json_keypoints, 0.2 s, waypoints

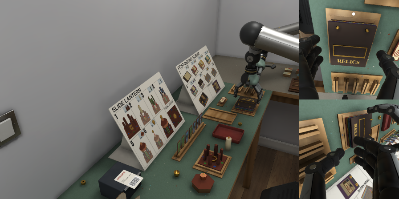R 440 -178 101, 1 71 -71, 1 71 71, 17, tips 0 -18 145, 23 17 146, 0 17 147, -23 17 147. L 438 -31 74, -1 0 -100, 100 1 -1, 109, tips 0 65 145, 23 -62 147, 0 -62 147, -23 -61 147. Base. Camera 213 1349 785, 47 -75 -47, -86 -51 -5
{"right": {"points": [438.5, -262.3, 186.4, 439.6, -190.9, 88.2, 439.8, -164.5, 114.5], "thumb": [0.0, -18.0, 144.9], "index": [23.0, 16.9, 146.4], "middle": [0.0, 17.0, 146.8], "ring": [-23.0, 16.9, 146.7]}, "left": {"points": [440.1, -31.3, 194.1, 502.7, -30.6, 73.2, 374.0, -31.6, 75.1], "thumb": [0.0, 64.7, 144.7], "index": [23.0, -61.8, 146.9], "middle": [0.0, -61.9, 146.8], "ring": [-23.0, -61.2, 146.9]}, "base": [0.0, 0.0, 0.000]}

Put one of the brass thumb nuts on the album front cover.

{"right": {"points": [438.7, -262.3, 186.3, 439.8, -191.1, 87.9, 440.0, -164.2, 114.6], "thumb": [0.0, -18.4, 145.0], "index": [23.0, 17.0, 146.4], "middle": [0.0, 17.5, 146.7], "ring": [-23.0, 17.1, 146.1]}, "left": {"points": [440.7, -31.0, 194.9, 503.1, -30.1, 73.9, 374.4, -31.1, 76.0], "thumb": [0.0, 64.4, 144.7], "index": [23.0, -62.3, 146.8], "middle": [0.0, -62.4, 146.7], "ring": [-23.0, -60.9, 146.7]}}
